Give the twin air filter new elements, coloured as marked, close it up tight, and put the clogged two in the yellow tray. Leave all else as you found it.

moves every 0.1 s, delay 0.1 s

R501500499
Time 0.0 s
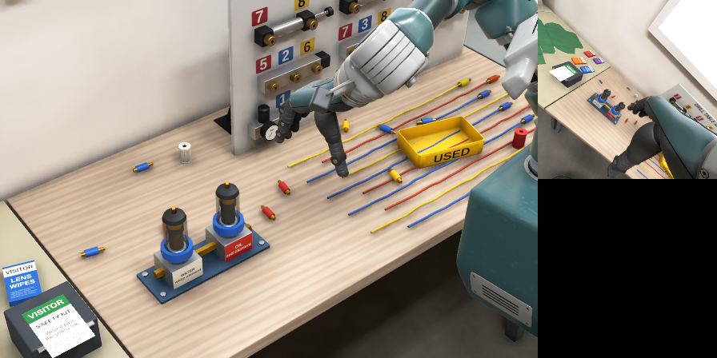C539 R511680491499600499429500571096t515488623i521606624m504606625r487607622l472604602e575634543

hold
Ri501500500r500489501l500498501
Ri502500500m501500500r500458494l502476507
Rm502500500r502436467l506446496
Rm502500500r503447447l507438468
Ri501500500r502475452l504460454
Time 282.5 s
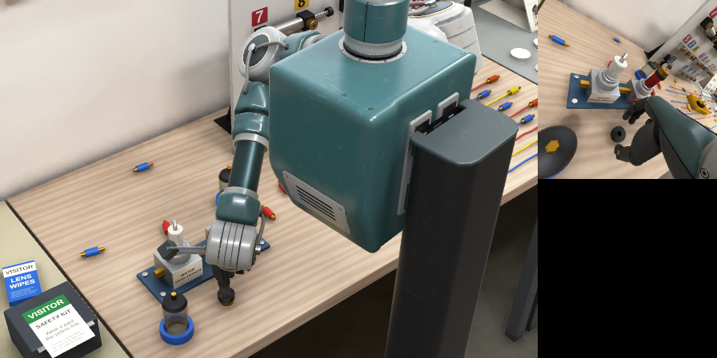C539 R476770510500600500497500600042t515518624i524575625m506575625r490540566l479539560e498680550

R500512499t500509500i500495500m500495500e510514499
Rt500502500i500495500m500495500e505507500
R501502499i500499500m500499500
R500502499500501500500t501504499i499496499m500496499r500500499l500500499
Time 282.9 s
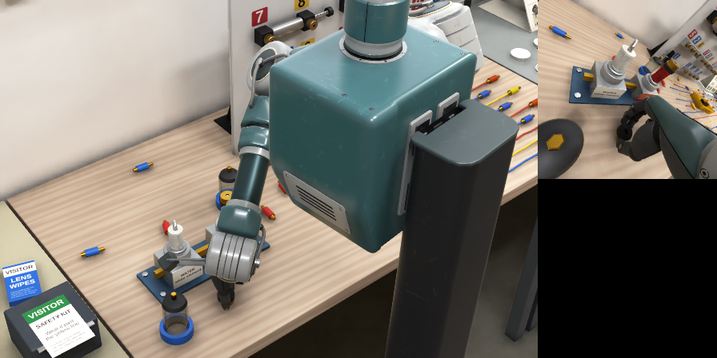C539 R476775510500600500497500600026t515525625i524567626m506567625r490540566l479539560e502686549

Rt501509498i499495499m500496498r500500497l501500497
Rt501510497m500496498
Rt501511498i499494499m500494499r500500497
Rm500494499r500500497l500500497
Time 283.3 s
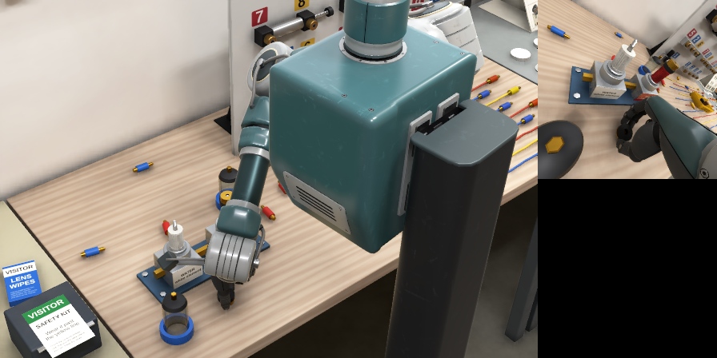C539 R476776510500600500498500600025t515526624i524565625m506566625r490540563l479539557e502686549

hold
Rr500500497
Rr500500497l500501498
hold
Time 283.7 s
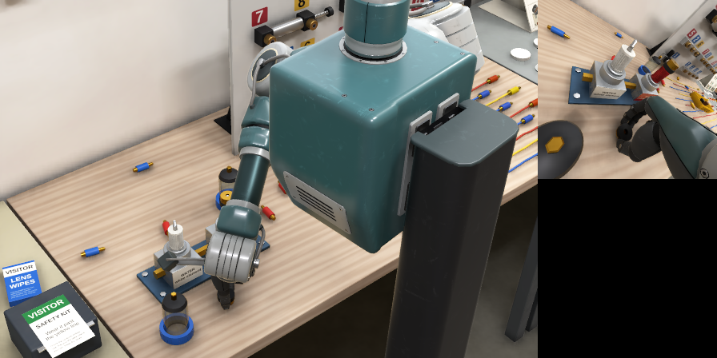C539 R476776510500600500498500600024t515526624i524565626m506565625r491540560l479539554e502686549

hold
R501495499r499501498l500501498
R501486499
R499472500500499500500
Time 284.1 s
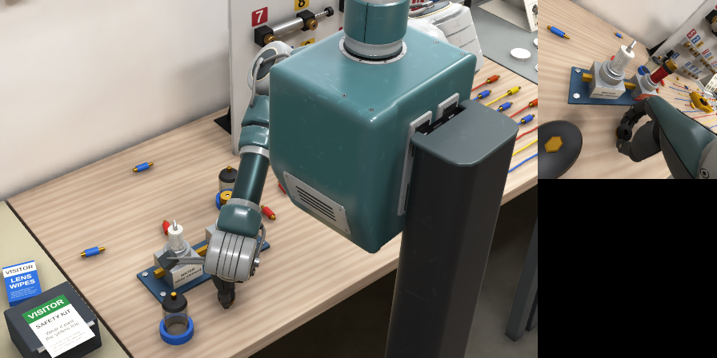C539 R476774510500600500498500600024t515525624i524565626m506565625r490541558l479540552e502686549

R497460501t501511497r500501499l500501499
R492449505500499500500
R486444510501498499500
R478447515501498499500r500502499
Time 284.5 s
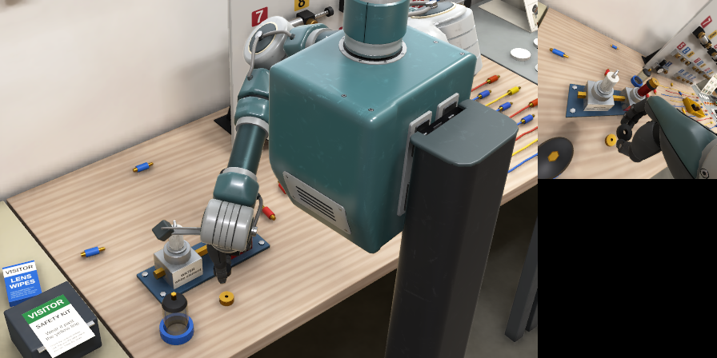C539 R474757512500600500497500600024t515525624i524565626m506565626r490541556l478542551e500677554

R473454518500498500500
R470464520500498500500
R469474521500498500500
R471488520
